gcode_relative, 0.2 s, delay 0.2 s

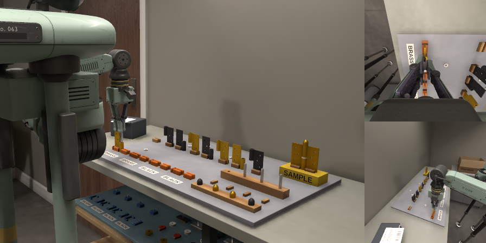R 597 280 109, 0 0 -100, 99 -10 0, 7. Base. Camera -294 -798 425, 74 64 -21, 66 -75 2

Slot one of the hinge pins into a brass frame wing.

G91 G1 X0.0 Y0.0 Z-5.0 A0.0 B0.0 C0.0 S0.0
